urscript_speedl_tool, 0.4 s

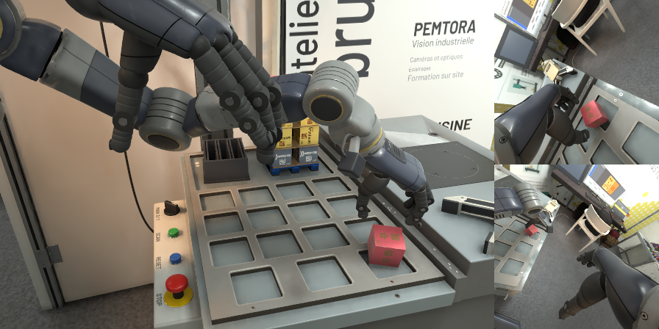R -48 117 286, 0 100 0, 100 0 -4, 96, tips 15 -12 123, 21 106 124, 4 106 125, -13 107 122, -28 104 102. L 219 353 520, 0 97 25, -99 -4 16, 58, tips 15 -11 124, 21 -83 125, 4 -84 125, -13 -84 121, -28 -86 110. Base. Camera 1157, -1 44 90, 100 2 0

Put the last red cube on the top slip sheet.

speedl(in_tool([0.000, 0.000, 0.000, 0.00, 0.00, 0.00]), a=5) # right
rq_move(0) # right
set_thumb([0.000, 0.000, 0.000]) # right
set_index([0.000, 0.000, 0.000]) # right
set_middle([0.000, 0.000, 0.000]) # right
set_ring([0.000, 0.000, 0.000]) # right
set_little([0.000, 0.000, 0.000]) # right
speedl(in_tool([0.051, -0.018, 0.017, 0.00, 0.00, 0.00]), a=5) # left
rq_move(102) # left
set_thumb([0.000, 0.000, 0.000]) # left
set_index([0.000, 0.000, 0.000]) # left
set_middle([0.000, 0.000, 0.000]) # left
set_ring([0.000, 0.000, 0.000]) # left
set_little([0.000, 0.000, 0.000]) # left
set_base([0.000, 0.000, 0.000])
